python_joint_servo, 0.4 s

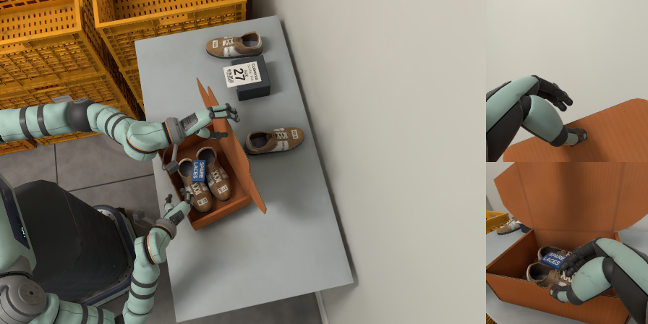R joints 37 35 -7 124 74 -87 92, 528 -117 124, 7 76 -65, 100 -9 0, 25, tips 13 21 104, 18 58 105, 3 58 106. L joints 98 8 -30 67 15 -81 94, 718 -93 378, 74 -29 -61, -67 -24 -70, 40, tips 12 -13 104, 18 -65 105, 3 -66 105. Torso joints 163. Base. Camera 586 -448 1266, 13 28 -95, 90 -44 0
right.servo_j([0.638, 0.615, -0.117, 2.168, 1.290, -1.524, 1.598])
right.gripper.move(0.025)
right.move_thumb(0.013, 0.021, 0.104)
right.move_index(0.018, 0.058, 0.105)
right.move_middle(0.003, 0.058, 0.106)
left.servo_j([1.713, 0.147, -0.529, 1.165, 0.268, -1.410, 1.647])
left.gripper.move(0.040)
left.move_thumb(0.012, -0.013, 0.104)
left.move_index(0.018, -0.065, 0.105)
left.move_middle(0.003, -0.066, 0.105)
torso.move(0.163)
base.move(0.000, 0.000, 0.000)

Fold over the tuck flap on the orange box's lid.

right.servo_j([0.629, 0.608, -0.120, 2.164, 1.279, -1.514, 1.585])
right.gripper.move(0.023)
right.move_thumb(0.013, 0.022, 0.104)
right.move_index(0.018, 0.057, 0.105)
right.move_middle(0.003, 0.056, 0.105)
left.servo_j([1.690, 0.144, -0.546, 1.176, 0.221, -1.399, 1.674])
left.gripper.move(0.039)
left.move_thumb(0.012, -0.014, 0.105)
left.move_middle(0.003, -0.064, 0.105)
